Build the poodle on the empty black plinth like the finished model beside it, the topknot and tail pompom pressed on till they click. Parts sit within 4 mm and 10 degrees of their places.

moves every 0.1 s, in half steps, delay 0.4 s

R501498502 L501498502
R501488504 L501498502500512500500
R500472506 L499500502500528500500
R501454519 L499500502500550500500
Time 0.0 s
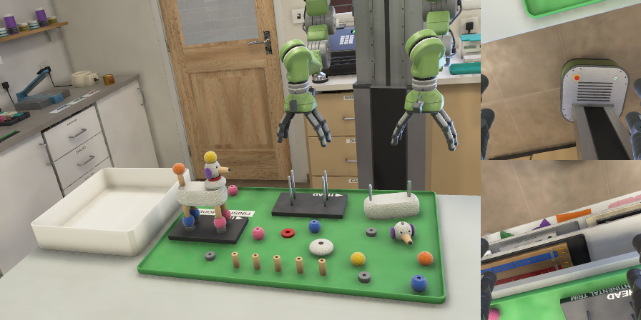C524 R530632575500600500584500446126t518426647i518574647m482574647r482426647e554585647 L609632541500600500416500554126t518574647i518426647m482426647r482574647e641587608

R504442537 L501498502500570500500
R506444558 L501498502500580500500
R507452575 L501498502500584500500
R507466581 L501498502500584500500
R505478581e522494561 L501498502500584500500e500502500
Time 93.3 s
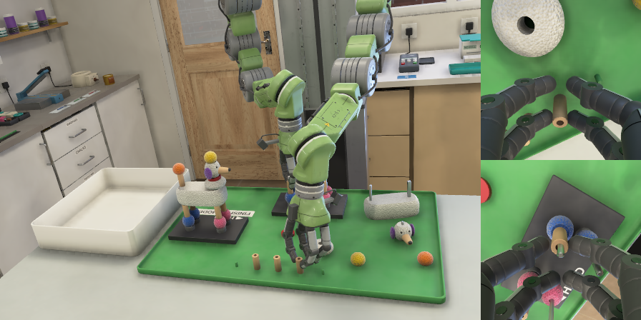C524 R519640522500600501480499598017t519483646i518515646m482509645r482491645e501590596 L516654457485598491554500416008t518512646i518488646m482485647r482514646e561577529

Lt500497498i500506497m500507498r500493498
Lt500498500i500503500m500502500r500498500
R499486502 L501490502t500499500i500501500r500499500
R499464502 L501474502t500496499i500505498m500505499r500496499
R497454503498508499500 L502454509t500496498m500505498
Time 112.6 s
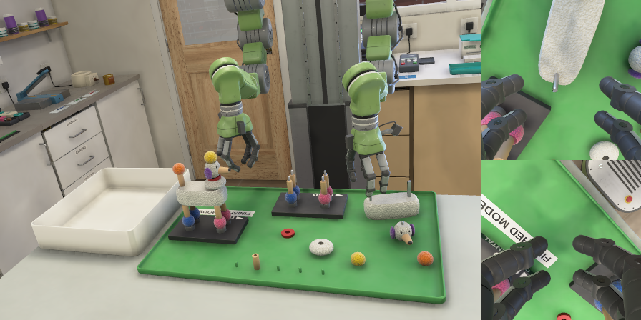C524 R482631542500600500589500546022t519481646i518519647m482519646r482481646e499590614 L561637501500600501521501402068t518542647i518458647m482458647r482542647e587591572

L522512509501516498500
L510508507
L503502503498502499500
hold
hold
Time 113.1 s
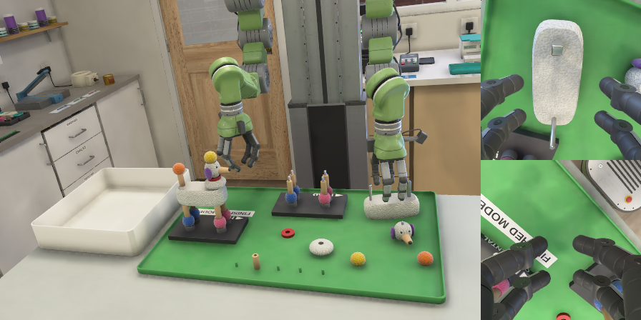C524 R482631542500600500589500546022t519481646i518519647m482519646r482481646e498590614 L574642501500600500498500400068t518542647i518458647m482458647r482542647e590595575

L503516505
L504532507501500502500
L503540505
L501538502500500500500
L501532502
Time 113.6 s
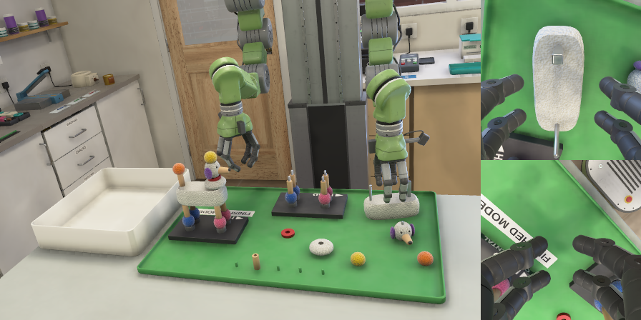C524 R482631542500600500589500546022t519481646i518519647m482519646r482481646e498590614 L575643502500600500494500400068t518542647i518458647m482458647r482542647e591596576

L501522502
L499510502
hold
hold
Lt500497500i500502500m500503500r500497500
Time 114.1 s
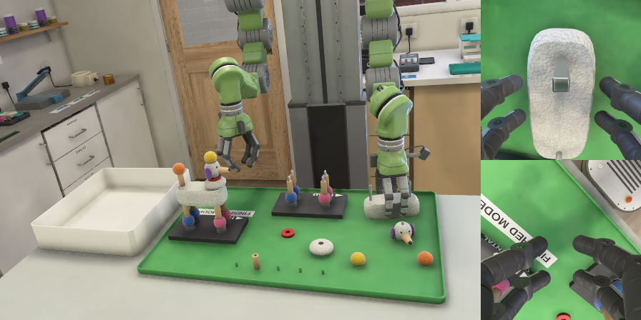C524 R482631542500600500589500546022t519481646i518519647m482519646r482481646e498590614 L575654502500600501494501400068t518542647i518458647m482458647r482542647e591598577

Lt500495500i500505500m500505500r500495500
hold
Lt500495500i500505500m500505500r500495500
Lt500495500i500505500m500505500r500495500
Lt500495500i500505500m500505500r500495500
Lt500499500i500501500m500501500r500495500
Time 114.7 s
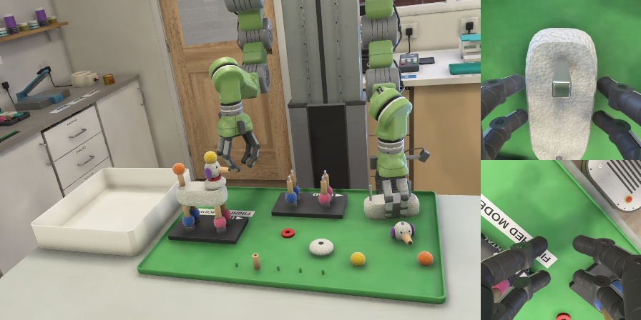C524 R482631542500600500589500546022t519481646i518519647m482519646r482481646e498590614 L575654502500600501494501400064t518540647i518460647m482460647r482540647e591599577

Lt500491498i500513497m500512498r500488498
Lt500482495i500526493m500525493r500475493
Lt500475492i500536488m500536488r500466488
L501496502
L498482499m500534489
L490466497
L468454488500504500500
L445448482500510500500
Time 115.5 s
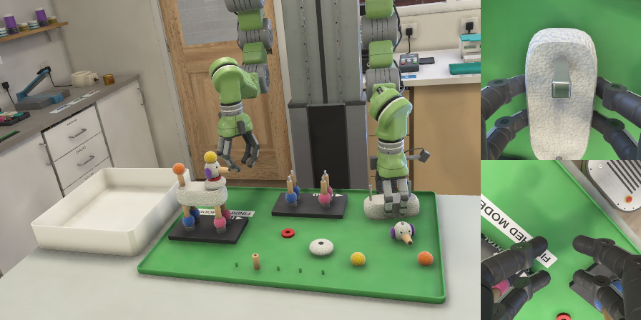C524 R482631542500600500589500546022t519481646i518519647m482519646r482481646e498590614 L575655502500600501494501400052t518533646i518466647m482466646r482533646e591599577

L427444480500514500500
L413444485500516500500
L408446494500516500500
L407446504500516500500
L409448519499516502500
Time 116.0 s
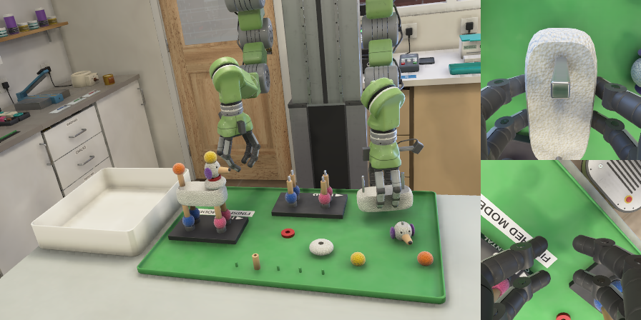C524 R482630542500600500589500546022t519481646i518519647m482519646r482481646e498590614 L569646500500600500491500400051t518533646i518466647m482466646r482533646e589596573

L410452530499516502500
L418460538502514501500
L429466544502510501500
L443476546
L456486541
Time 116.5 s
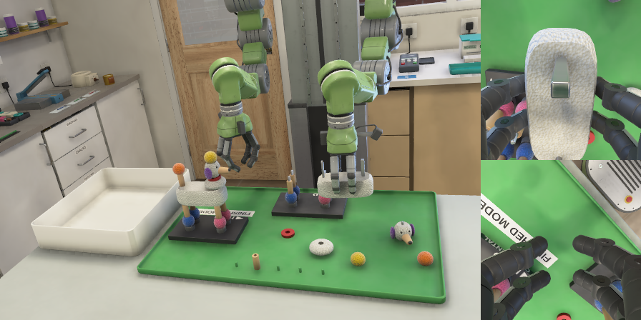C524 R482631542500600500589500546022t519481646i518519647m482519646r482481646e499590614 L544631498500600500476500403051t518533646i518466647m482466646r482533646e579588565

L471496533
L482504524
L492504512
hold
hold
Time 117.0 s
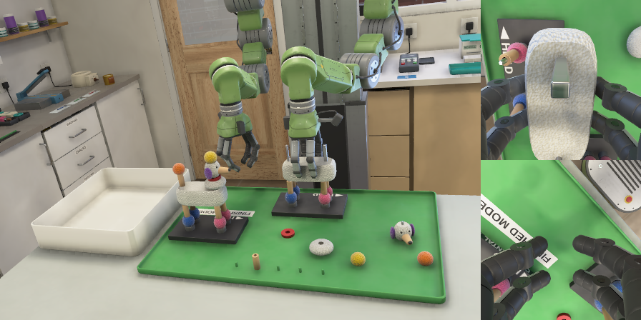C524 R482631542500600500589500546022t519481646i518519647m482519646r482481646e498590614 L527624508500600500469501405051t518533646i518466647m482466646r482533646e572583566

hold
hold
L506498514
L511498526
L513500533
L513502535
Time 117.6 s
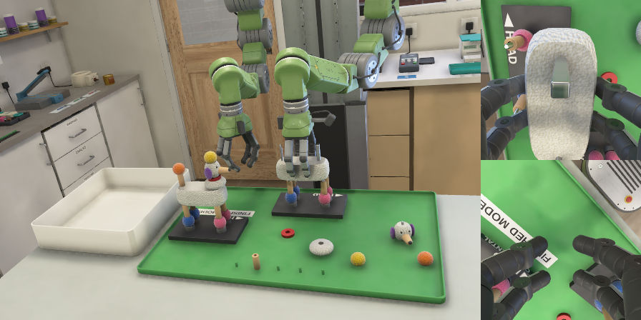C524 R482631542500600500589500546022t519481646i518519647m482519646r482481646e498590614 L523625512500600501469501405051t518533646i518466647m482466646r482533646e572583567

L512502531
L510502524
L506500514
L503500509
L503500505
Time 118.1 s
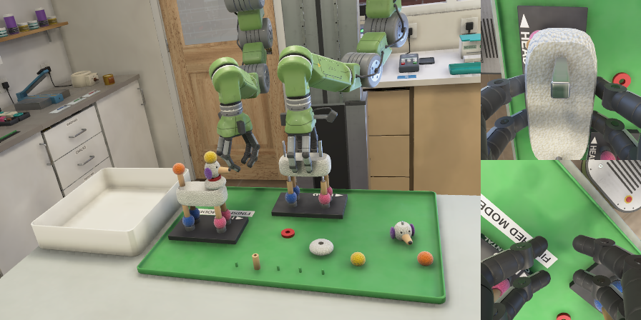C524 R482631542500600500589500546022t519481646i518519647m482519646r482481646e499590614 L525625519500600501469501405051t518533646i518466647m482466646r482533646e575584572

L501502502
L501504502
L501506502
L501506502
L502508501
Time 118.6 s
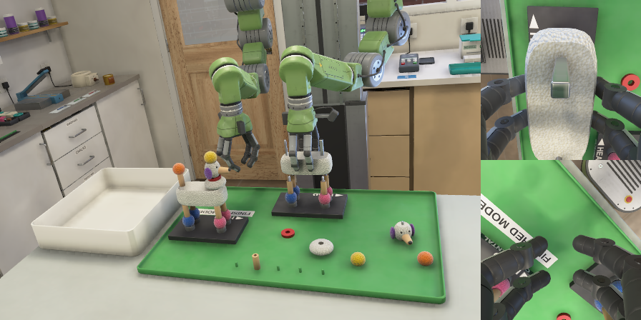C524 R482631542500600500589500546022t519481646i518519647m482519646r482481646e498590614 L526626522500600501469501405051t518533646i518466647m482466646r482533646e577585575

L502514501
L501518502
L501512502
hold
hold
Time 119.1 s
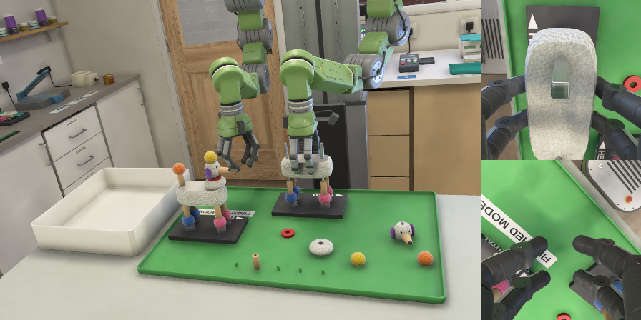C524 R482631542500600500589500546022t519481646i518519647m482519646r482481646e498590614 L526629522500600501469501405051t518533646i518466647m482466646r482533646e578586575

hold
L501500502t500488497i500518496m500518496r500483496
Lt501500500i500501500m500501500r500499500
Lt500501500i500499500m500499500r500501500
Lt500501500i500499500m500499500r500501500
Lt500501500i500499500m500498500r500501500
